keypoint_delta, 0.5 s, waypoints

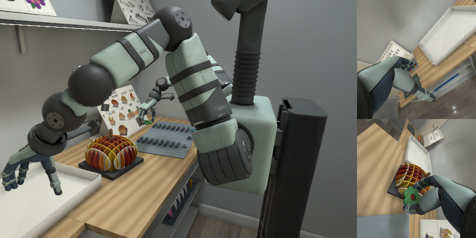R -136 411 1189, 0 100 -2, -76 -1 -65, 48, tips 13 9 104, 20 69 105, 5 71 105, -9 36 47. L -279 309 454, 0 100 0, 96 0 -27, 81, tips 13 10 103, 18 -89 104, 3 -89 105, -11 -90 102. Base. Camera 607, 1 31 95, 100 -4 0

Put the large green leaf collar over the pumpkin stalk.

R348485408491500485505500515t500510500i500496500m500495499r500500500 L500500499 B500500500
